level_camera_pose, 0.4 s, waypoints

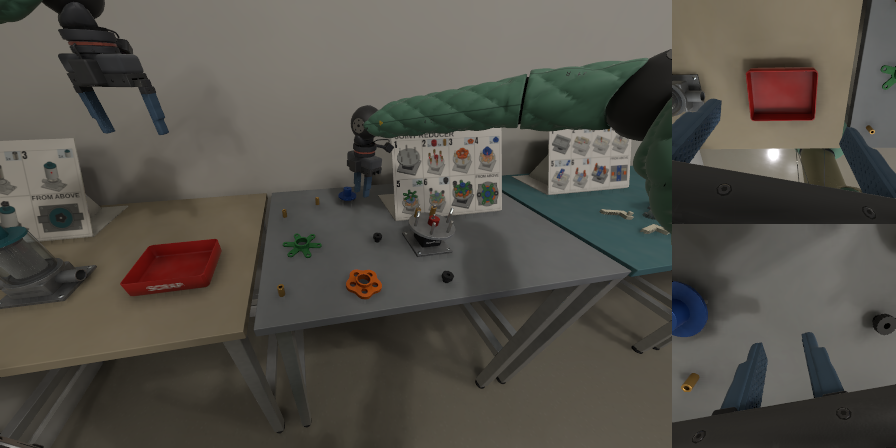R 86 342 667, 0 100 -1, 58 -1 -82, 34. L -418 108 493, -1 100 0, 100 1 -8, 110. Base. Camera 451, 0 58 81, 100 0 0
R521586417500600499558499418034 L395527373499600500600501492110 B500500500

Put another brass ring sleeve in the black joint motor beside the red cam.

R488594438500600500558500418034
